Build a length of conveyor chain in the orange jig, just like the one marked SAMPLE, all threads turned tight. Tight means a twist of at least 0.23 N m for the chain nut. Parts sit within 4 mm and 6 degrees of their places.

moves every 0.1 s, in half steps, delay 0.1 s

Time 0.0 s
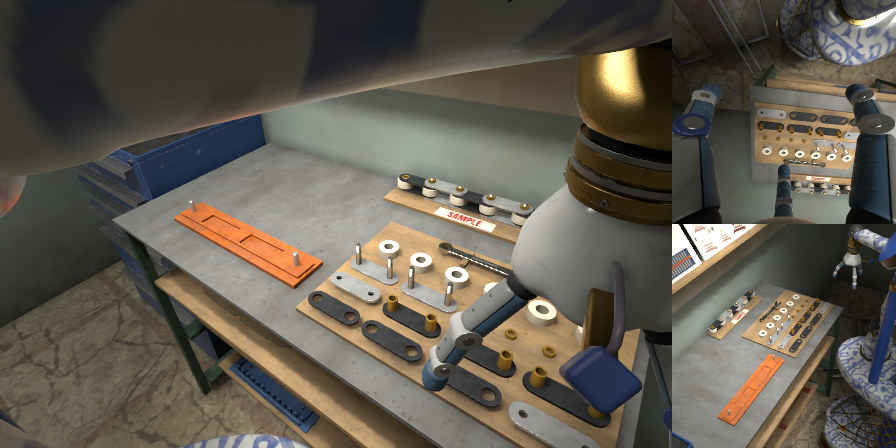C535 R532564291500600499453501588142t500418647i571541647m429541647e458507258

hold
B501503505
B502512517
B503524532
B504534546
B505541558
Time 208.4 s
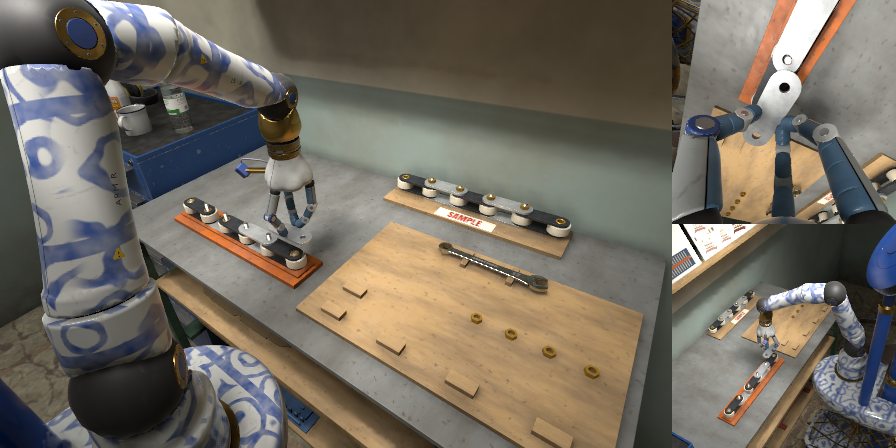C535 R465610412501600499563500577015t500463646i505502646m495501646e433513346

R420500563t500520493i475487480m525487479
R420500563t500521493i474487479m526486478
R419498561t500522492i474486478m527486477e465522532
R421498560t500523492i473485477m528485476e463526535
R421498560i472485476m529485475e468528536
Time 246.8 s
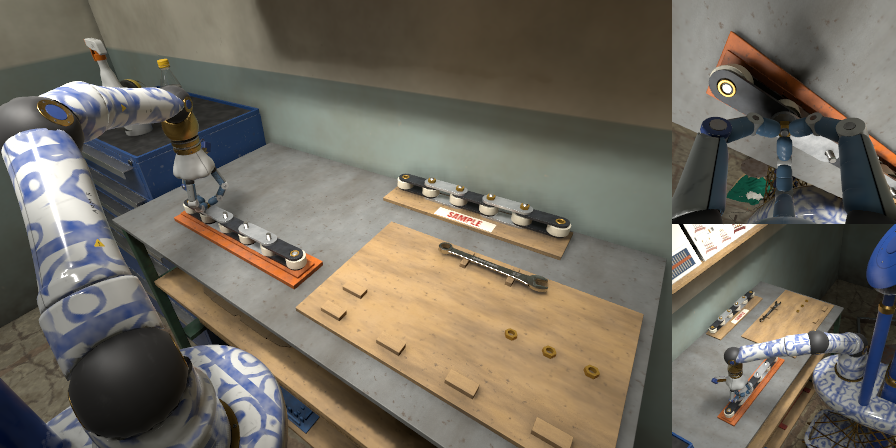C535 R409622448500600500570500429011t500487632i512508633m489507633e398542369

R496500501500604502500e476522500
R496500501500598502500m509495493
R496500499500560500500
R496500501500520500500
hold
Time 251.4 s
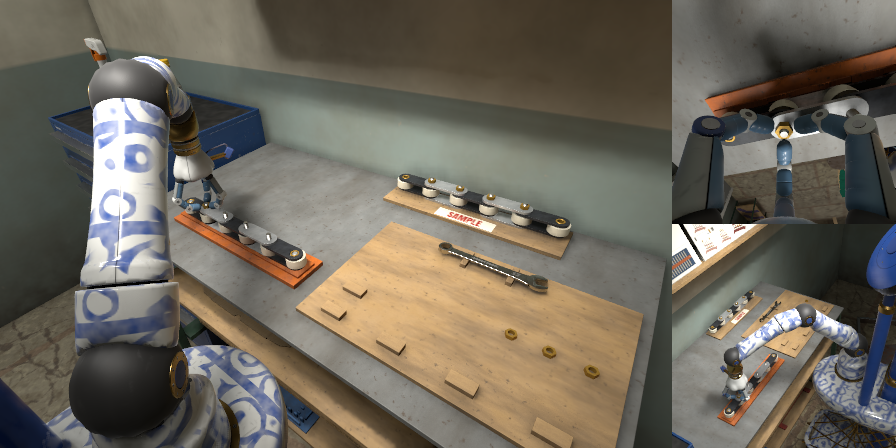C535 R409622448500600500510500401025t500480633i518510632m483511632e431534373

hold
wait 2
R502498500500498500500t500505500i496498500m504497500
hold
Rt500505500i496498500
Rt500504500i496498500m504497500
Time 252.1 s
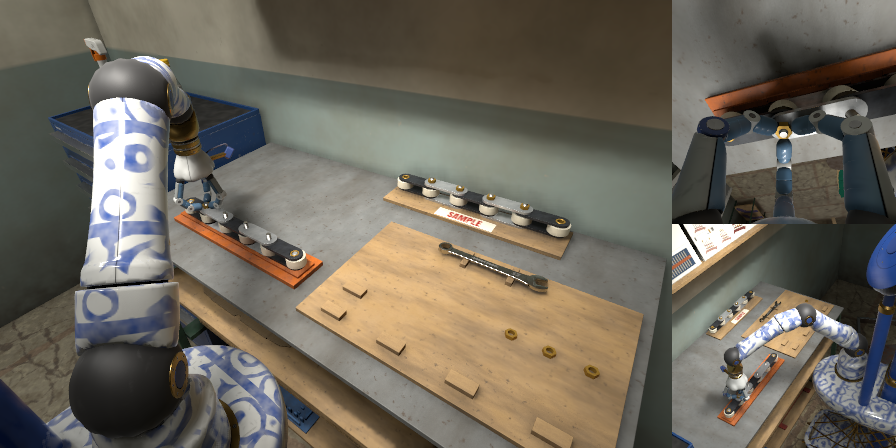C535 R409622448500600500511500401017t500484633i515508633m486508632e431534373

Rt500499500i496498500m504498500
R500500498500506500500i496498500m504498500
R500500500500524500500t500502498i498499498m502499498
R500500500500546500500t500506497i495498496m505497496
R500500500500572500500t500508496i492496494m508495494
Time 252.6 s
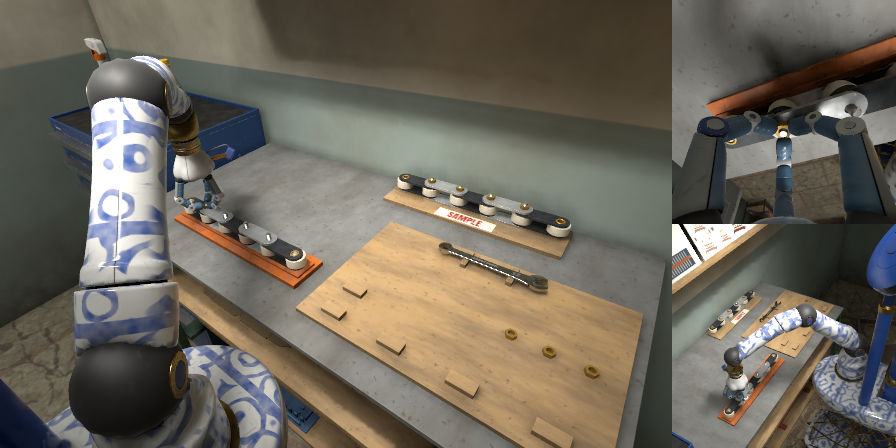C535 R409622448500600500492500400013t500485632i513507632m488507632e430534373

R500500500502592500500i492496494m508494494
R500500500502602500500
R500498500500602502500
R500498500500602502500e473500495
R500498500500602500500
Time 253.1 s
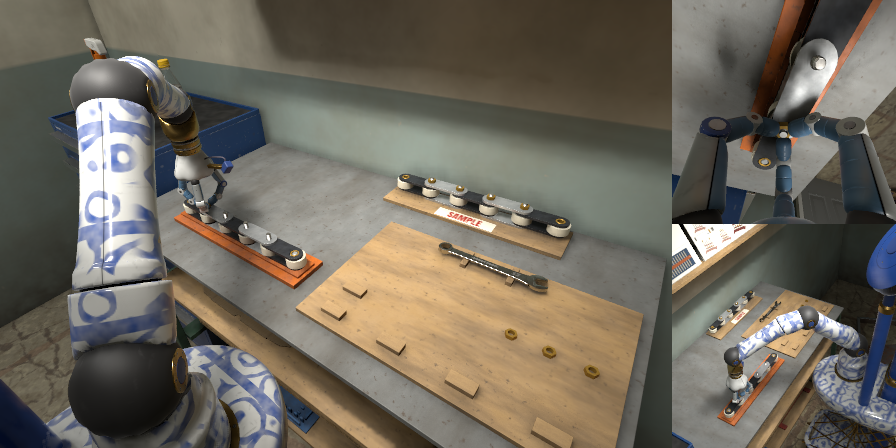C535 R409622448500600500415500447012t500486632i512507632m488507632e425533372

R500500500500602500500
R500500500500604500500
R500500500500604500500
R500500500500602500500
R500500498500602502500
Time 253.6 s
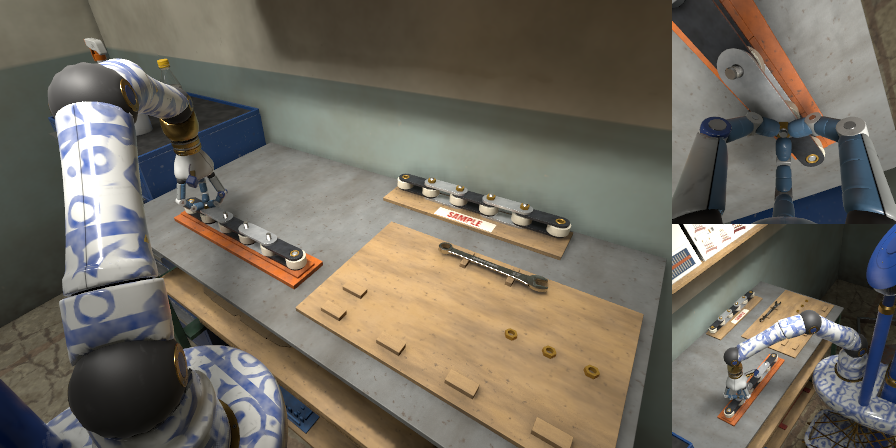C535 R409622448500600500409500542011t500486632i512507632m488506632e419534371

R500498498502602502500e475500494
R500498498500602500500
R498500498500602500500
R500500500500602500500
R500500498500602500500
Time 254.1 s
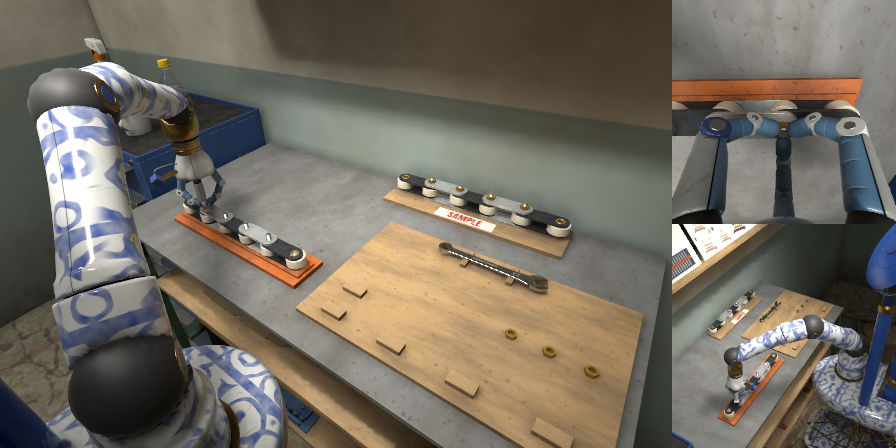C535 R409622448500600500485500599011t500486632i511507632m488507632e413535370

R498500498500602502500
R498500498500602502500i494495496m509495493e473508497
R498500498500602500500
R498500498500602500500
R498500498500602500500
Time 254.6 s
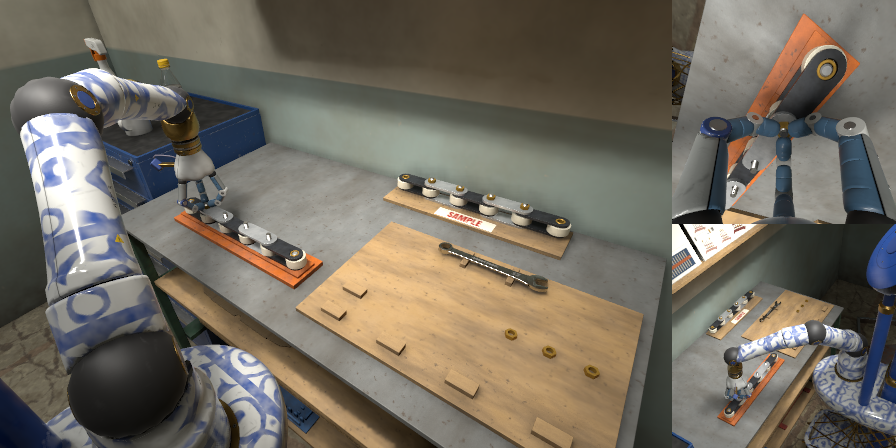C535 R409623448500600500574500568011t500486632i512507632m488507632e407537369

R498500498500602500500
R498500498502602500500e473514497
R498500498500602502500
R496500499500602502500
R496500501500602500500
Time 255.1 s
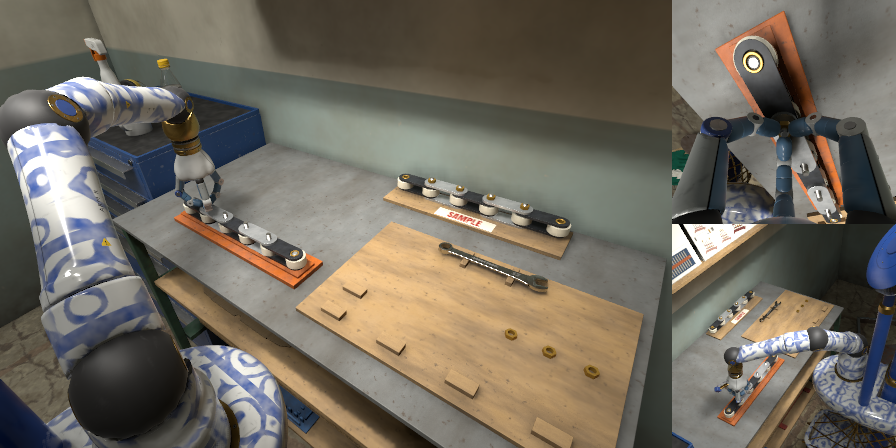C535 R409623448500600500597500476011t500487632i512507632m488507632e401540369

R496500501500602500500
R496500499500602500500e476518500
R498500498500602502500t500504497i493494494m508493492
R496500499500596502500
R498500500500560500500
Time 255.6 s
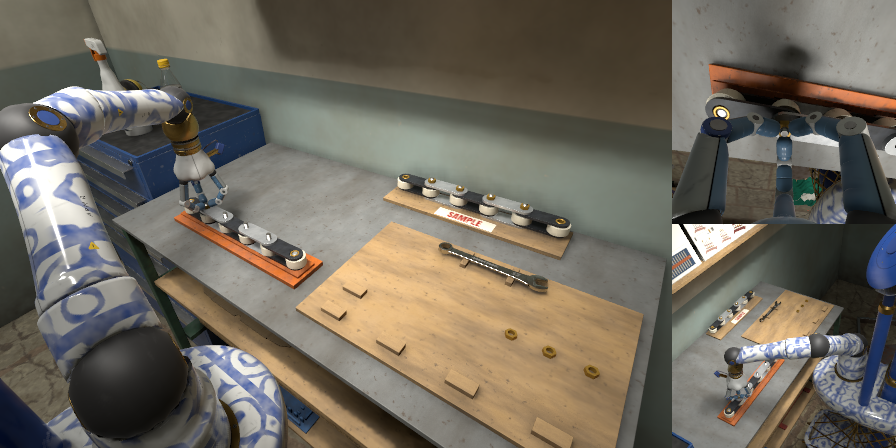C535 R409623448500600500536500407011t500486632i513507632m489506632e396544369

hold
Rm508495494
hold
Rt500504498i494496496m506496496
Rt500501500i498498499m502499499
R496500501500496500500t500499500i501500500m499500500
R498500500500494500500t500498500i501501500m499501500
R498500500500488500500t500497500i502501500m497501500
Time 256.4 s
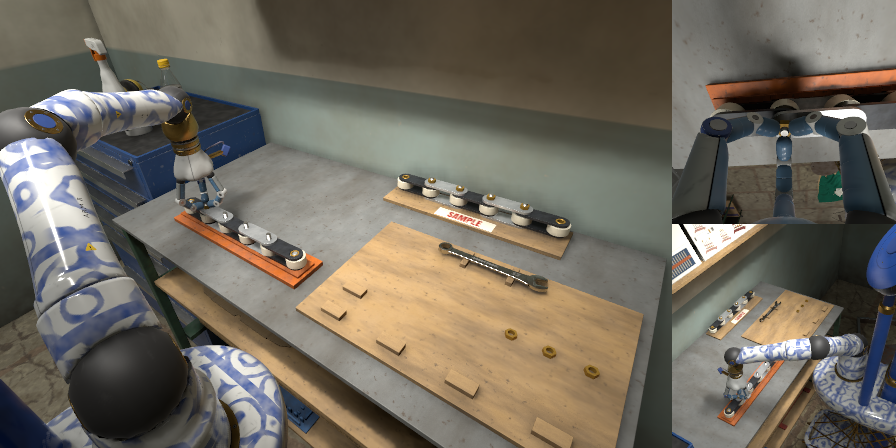C535 R409623448500600500528500404012t500486632i514508633m489506632e395545369

R500500500500472500500t500497500i502501500m497502500
R500500500500454500500t500495500i504502500m495503500
R502502500500430500500i504502500e509494503
R502500500500412500500m497502501
R500500500500404498500i501501500
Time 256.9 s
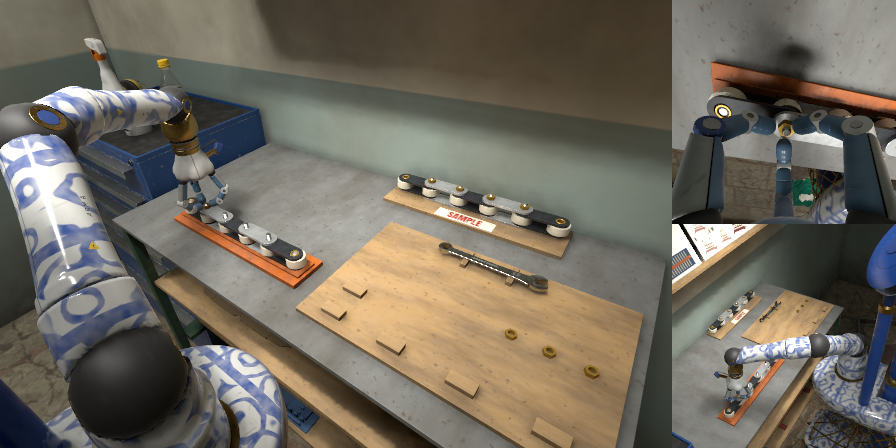C535 R409623448500600500567500426023t500480632i518510633m484509632e398543369

R502498500500404498500
R502500500500404500500
R500500500500404500500m499500500
R500500500500404498500
R500498500500404498500e514492502
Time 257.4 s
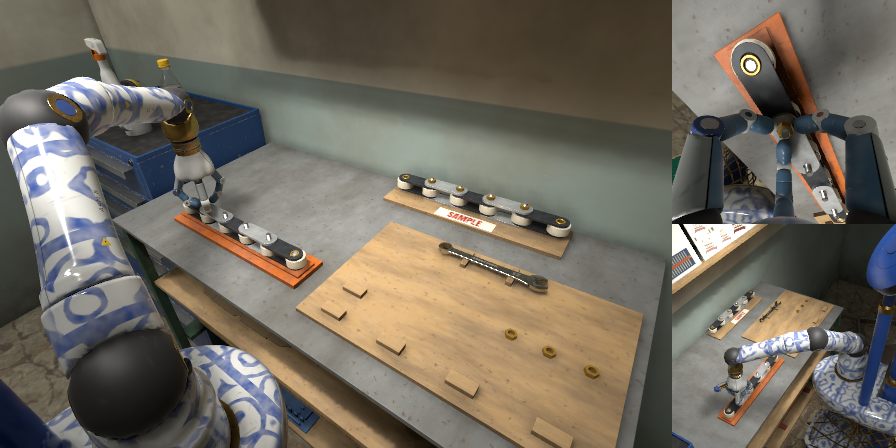C535 R409623448500600500600500509025t500480632i518511633m483510632e404539369

R502498498500404500500
R500500498500410500500
R500500500500444500500
R500500500
hold
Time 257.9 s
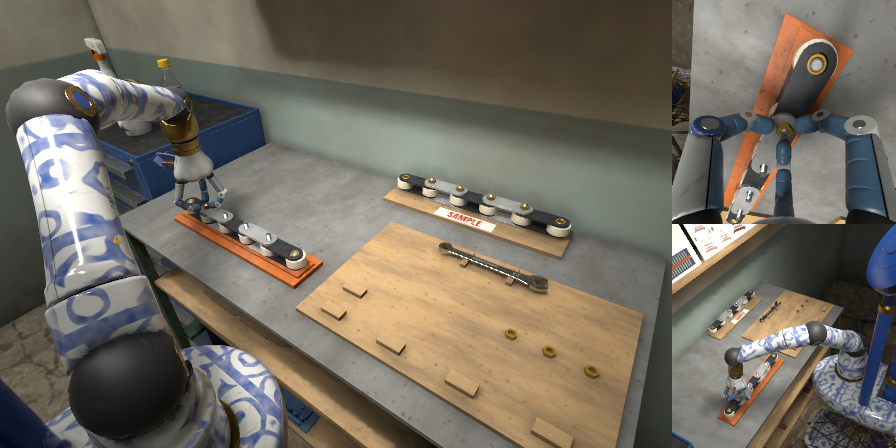C535 R409623448500600500569500572025t500480632i518511633m482510632e407537369

hold
hold
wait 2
R502502500500496500500
R504502499500492500500
hold
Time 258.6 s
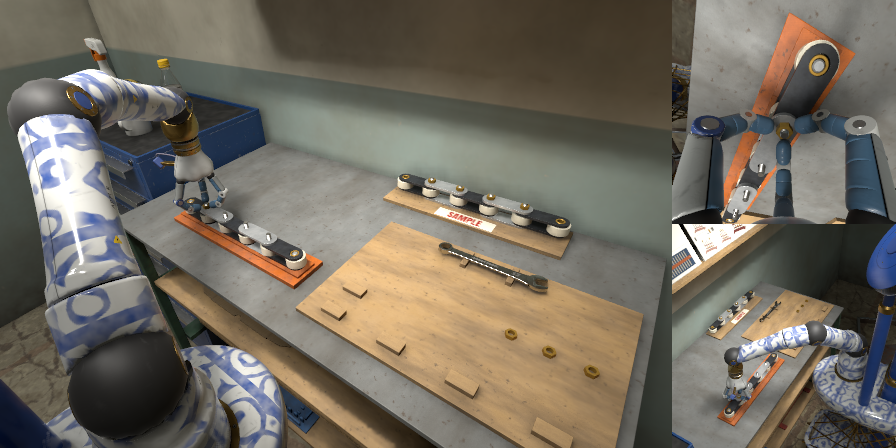C535 R409623448500600500568500573025t500480632i518511633m482510632e408537369

hold
R500500500
hold
Rt500503500i497498500m502499500
Rt500505500i495497500m504498500
Rm504498500
Rt500504500i495497499m504498500
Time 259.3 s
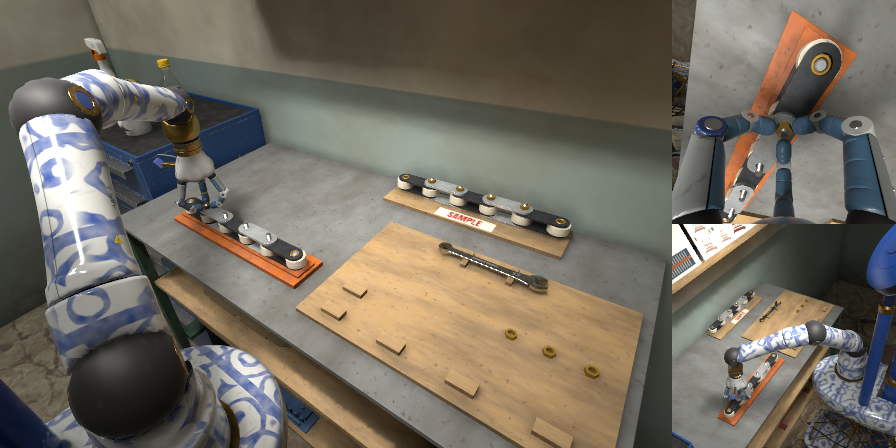C535 R409623448500600500567500574018t500484632i515509633m485508632e408537369

Rt500504500i495497499m504498500
Rt500501500i499500500m504498500
Rt500499500i499499500m501500500
Rt500506496i491494493m508495494
Rt500511492i484490487m514492488
Rt500512492i483490486m515491487
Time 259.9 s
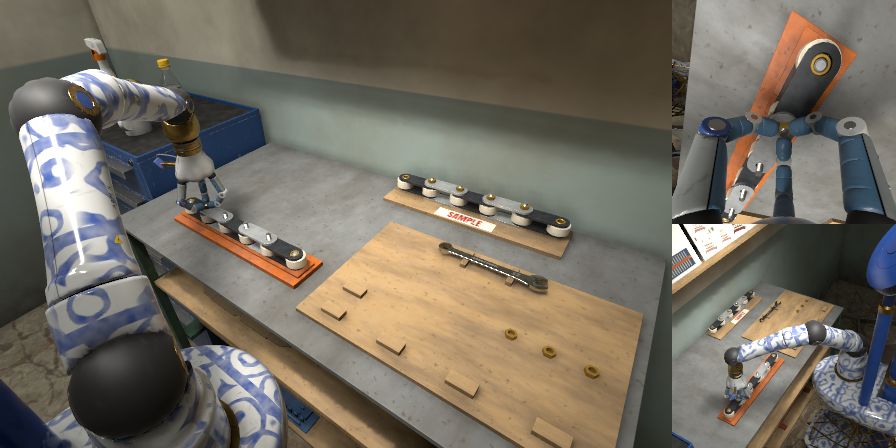C535 R409623448500600500567500574011t500486632i512507632m488507632e408537369

Ri484491487
hold
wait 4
R500500500500512500500
R500500500500528500500
R500500500500544500500
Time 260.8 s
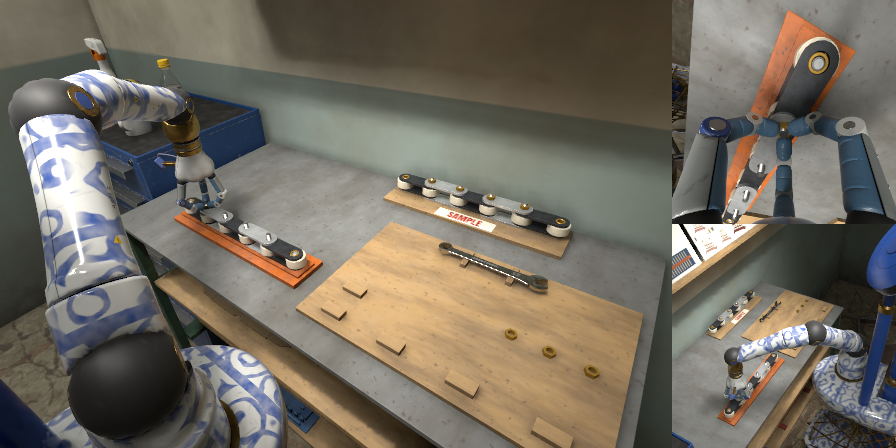C535 R409623448500600500574500567011t500486632i512507632m489507632e407537369

R500500500500556500500
R500500500500558500500
R500500500500554500500e482510499
R500500500500544500500
R500500500500538500500
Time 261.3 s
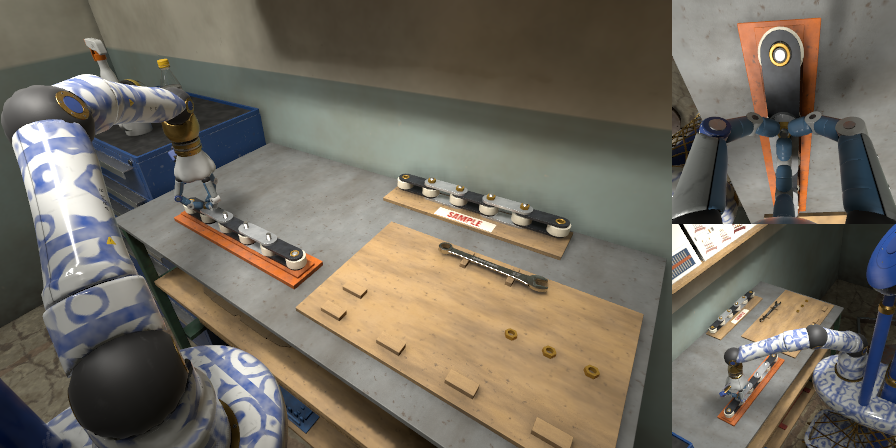C535 R409623448500600500597500523011t500486632i512507632m489507632e403539369

R500500500500536500500t500513491i481490484m516490486
R500500500500536500500t500514490i479489482m518488484
R500500500500536500500t500516488i478488479m520487481
R500498500500536500500
R500500500500536500500
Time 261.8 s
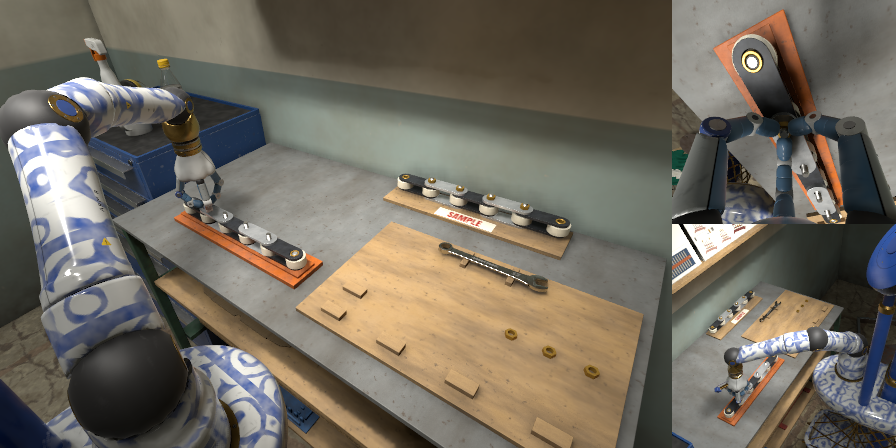C535 R410623448500600500599500489012t500486632i513506633m489507632e402540369

R500500500500536500500i477488479
R500500500500536500500
R500500500500534500500
R500500500500522500500
hold
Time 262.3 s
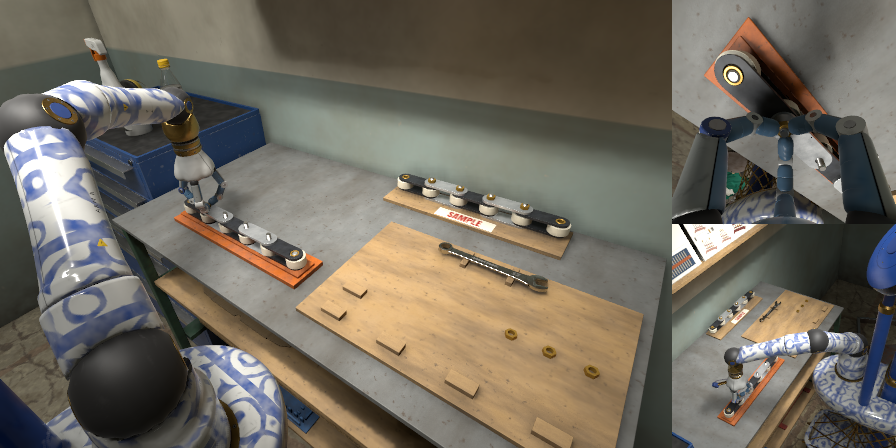C535 R409623447500600500592499462013t500486632i514506633m490508632e400541369

hold
R500500500500490500500t500513491i480492485m515488486
R500500500500478500500t500504497i492497496m505495496
R500500500500466500500t500499500i501500500m500501500
R500500500500458500500t500498500i502500500m499502500e504498501
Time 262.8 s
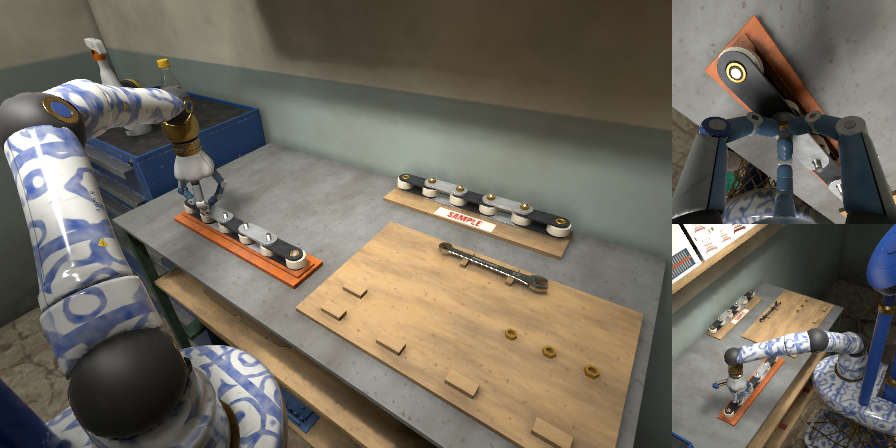C535 R409623448501600500597500477012t500486632i513506633m489507633e401540369

R500500500500472500500t500497500i503500500
Rt500497500i503501500m498502500
Rt500494500i505503500m494503500
Ri504504500m493503500
Ri502503500m495501500
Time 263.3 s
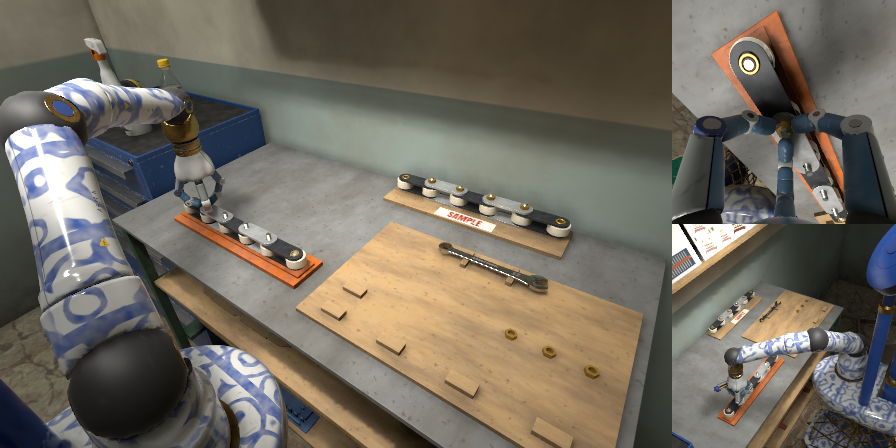C535 R409623448500600500599500490024t500479632i519509633m484511632e401540369

hold
hold
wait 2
R504480497
R513464492500496500500
R538466475500486500500
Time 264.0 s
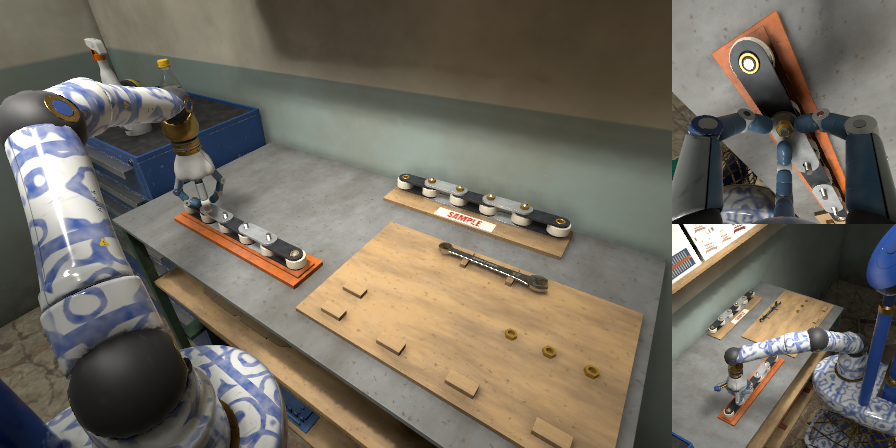C535 R410620447500600500599500490027t500478632i519510633m482511633e402538368

R564480458498476500500
R580490448498470500500
R586496445500466500500
R588498444500466500500e536460471
R587500442498466498500
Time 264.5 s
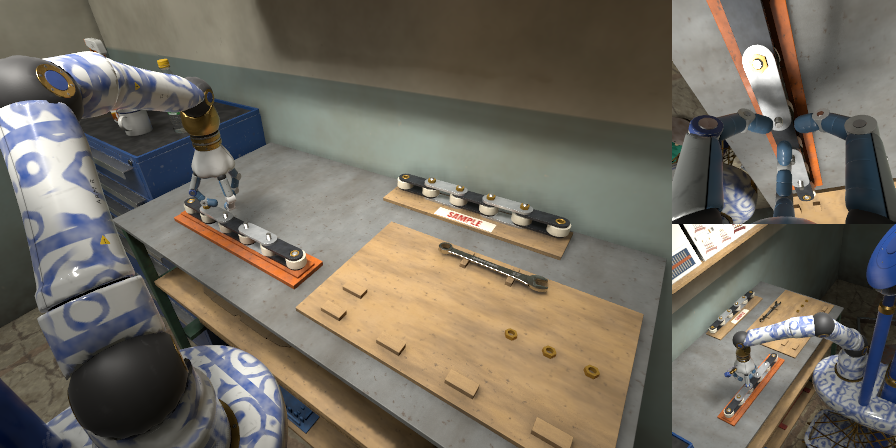C535 R429616435500600501599500516027t500478632i519510633m482511633e412526359

R587500442498466498500
R590500444500466498500
R588498444500468498500
R586498445498468498500
R588500444498466498500
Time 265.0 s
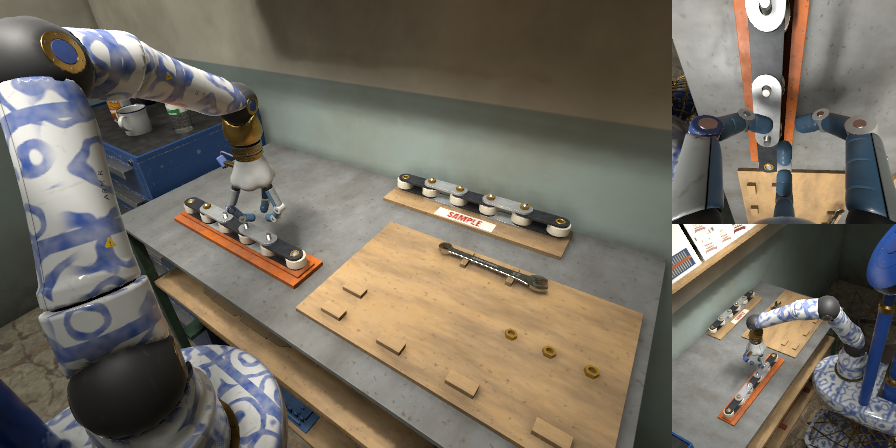C535 R454616420500600501588500547027t500478632i519510633m482511633e424517352

R588500444500466498500
R585500443500468500500e536488484
R585500443498468498500
R586500445498466498500
R588498444500466498500
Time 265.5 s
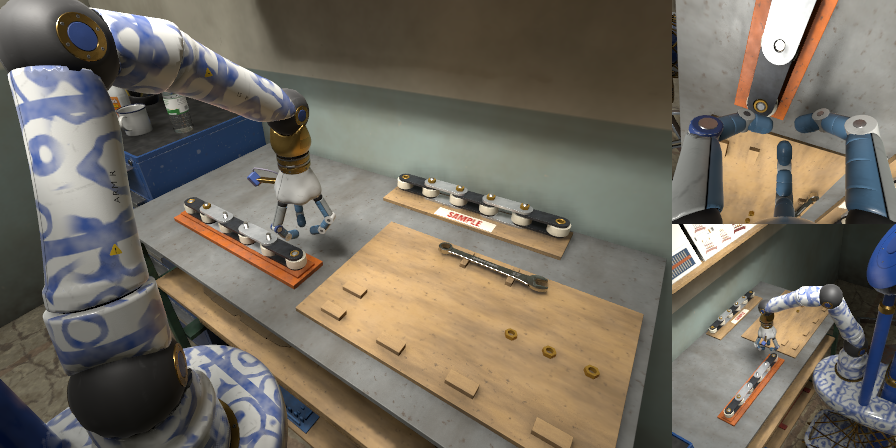C535 R478616405500600500569500572027t500478632i519510633m482511633e436514347

R588498444500466498500
R588500444500466498500
R588500444498468498500
R587498442498468498500
R585498443500466498500
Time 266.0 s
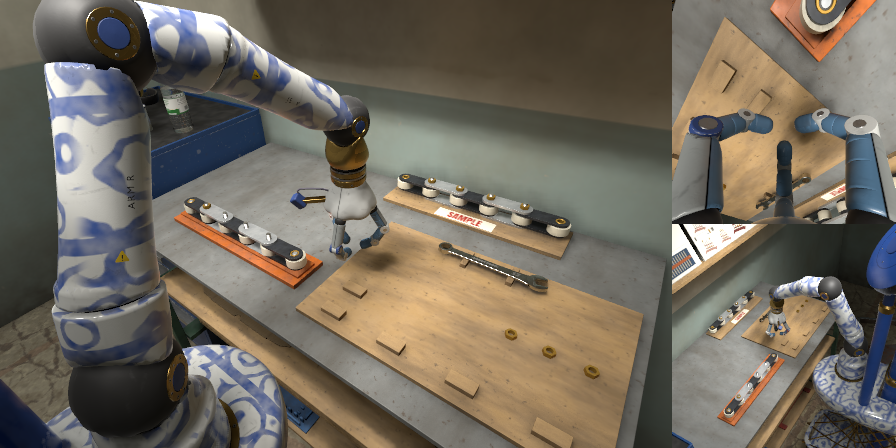C535 R503616389500600500542500591027t500478632i519510633m482511633e447514346

R585500443500466498500e539510505
R586500445500466498500e542514509
R586500445500466498500
R587500442500466498500
R587500442498466498500
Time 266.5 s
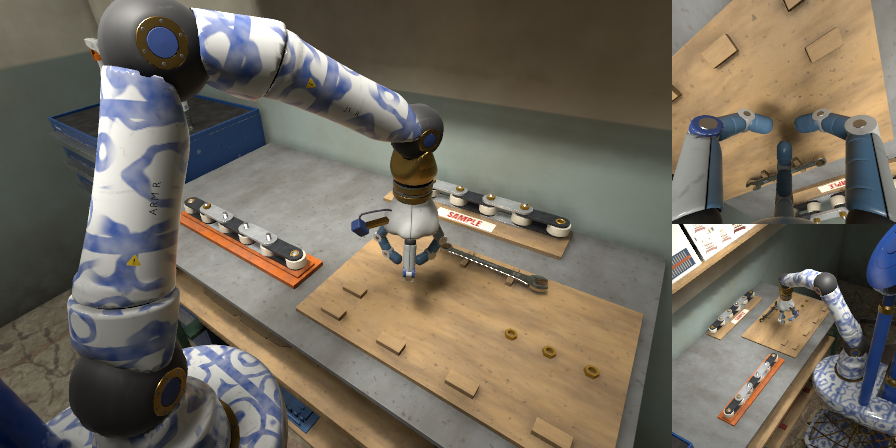C535 R527616374500600500511500599027t500478632i519510633m482511633e461518347

R588504444498466498500
R586508445500468498500
R584516445500468498500
R580524448500466498500e564536497
R568534458500470498500
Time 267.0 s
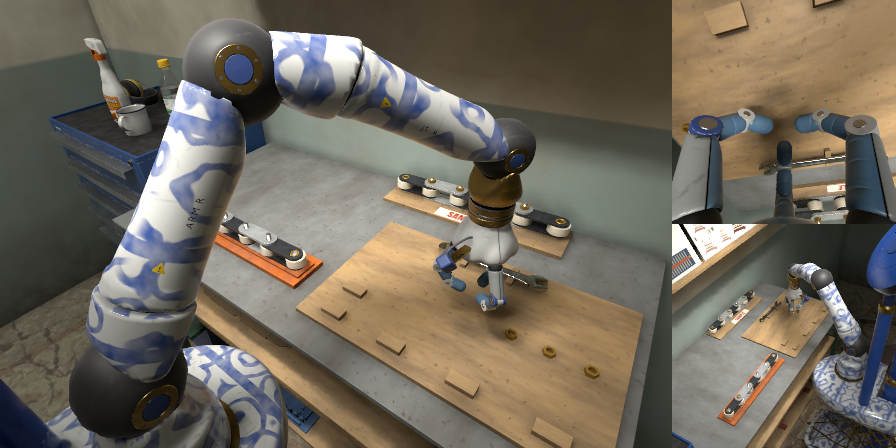C535 R551619359499600500479500598027t500478632i519510633m482511633e479526346

R551540467500476498500
R529538481500486498500
R513530492500494498500
R502514500
R500504500
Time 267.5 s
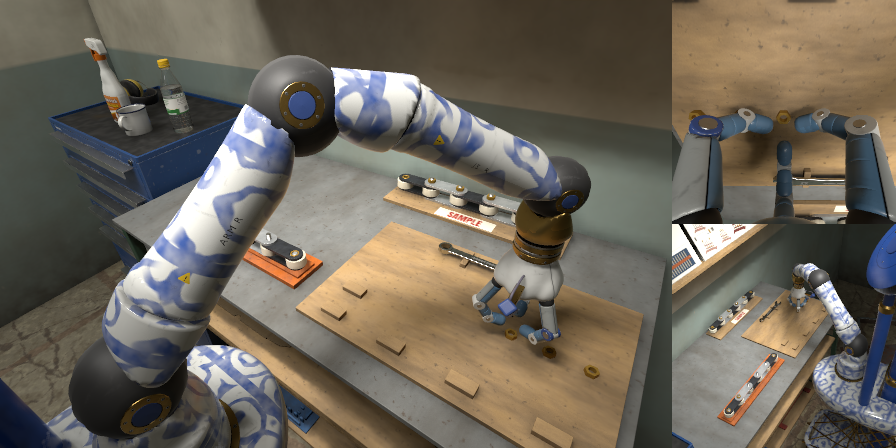C535 R560628353499600500464500593027t500478632i519510633m482511633e487532345

hold
hold
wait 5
R500516500
R500532502502498500500
R500532502
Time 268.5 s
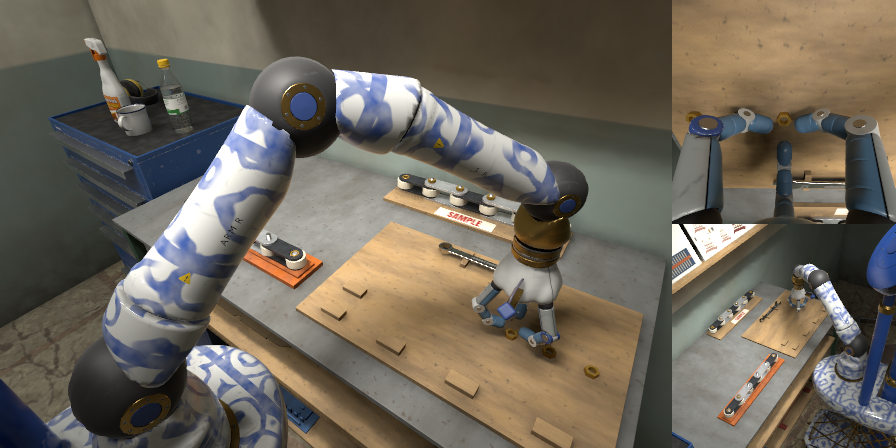C535 R560631353500600500464500593027t500478632i519510633m482511633e488533345

R500524500500500498500
hold
R500504500
Ri500501500
hold
Rt500503500i497499500m502498500
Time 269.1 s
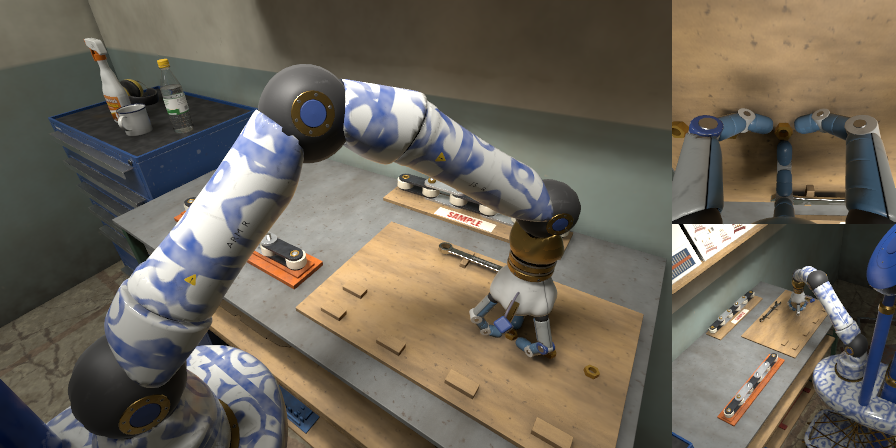C535 R561635353501600500463500593027t500478632i519511632m482511633e489534346

Rt500505500i496498500m504497500
hold
Rt500504500i496498500m504498500
R500500500t500504500i496498500m504498500
Rm504498500
Rt500499500i500500501m504497500
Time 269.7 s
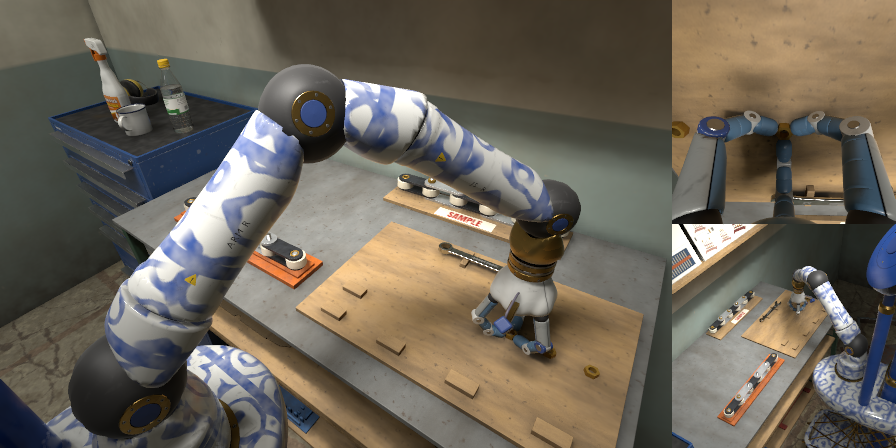C535 R561635353501600500463500593014t500485633i513508632m487508633e489534346

Rt500501499i497498498m503498498
Rt500504497i494496496m505497496
Rt500507496i491495494m508496494
Rt500505496i493497495m506497495
Rt500505497
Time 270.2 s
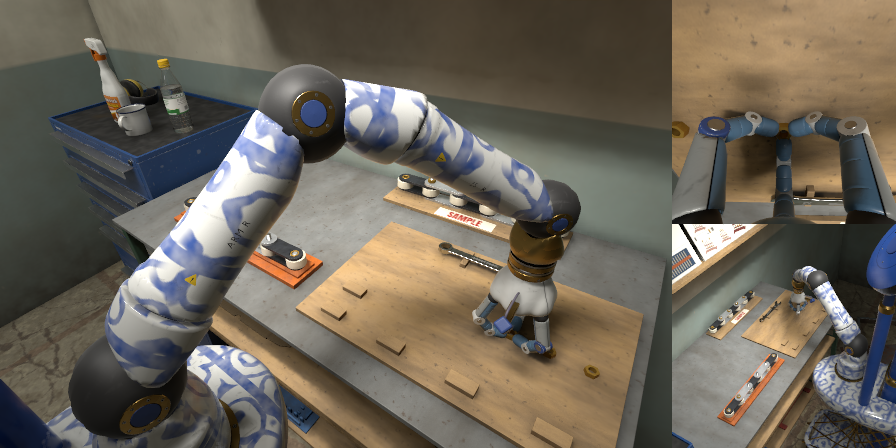C535 R561635353501600500463500593012t500485632i512507632m488507632e489534346

Ri494496496
Rt500504498m506496496
Ri493496496m507496496
R500498500
R500486500t500505497i493496495m507496495
